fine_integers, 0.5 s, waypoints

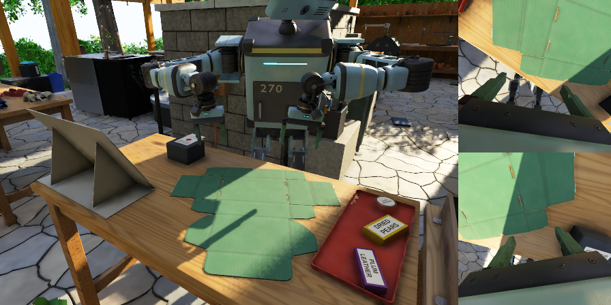R 431 -244 135, 0 11 -99, 7 -99 -11, 80. L 404 67 134, 0 -11 -99, 6 -99 11, 110. Base. Camera 1334 -3 511, -89 -18 -42, -19 98 -1
43070,-24397,13455,-30295,-1132,-48,8000,40433,6728,13449,30346,841,-104,11000,0,0,0

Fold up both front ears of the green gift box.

43070,-24397,4455,-30295,-1133,-49,8000,40924,6822,4449,30347,839,-106,8000,3,14,2
